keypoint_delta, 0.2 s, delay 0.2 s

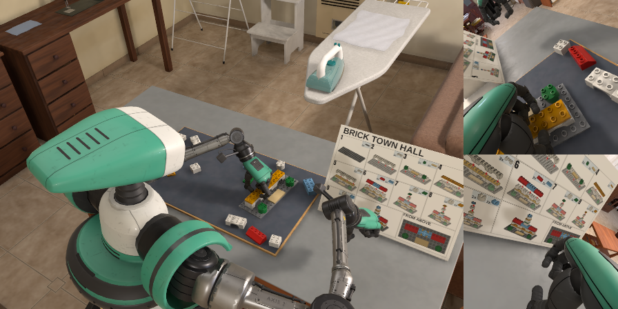R 287 1046 851, 0 100 0, 88 0 48, 19, tips 17 23 106, 17 70 108, 6 43 74, -10 40 66, -21 39 60. L 0 1111 1103, -8 99 -7, -77 -1 64, 16, tips 17 -25 107, 17 -68 108, 6 -45 63, -10 -42 56, -22 -41 51. Base. Camera 1148, -5 64 77, 100 8 0

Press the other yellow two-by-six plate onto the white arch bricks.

R500500500496499498504499502t500499500i500501500m500500501r500500500l500500500 L500499499495500504502501499t500503500i500498500m500501500r500500500l501501500 B500500500
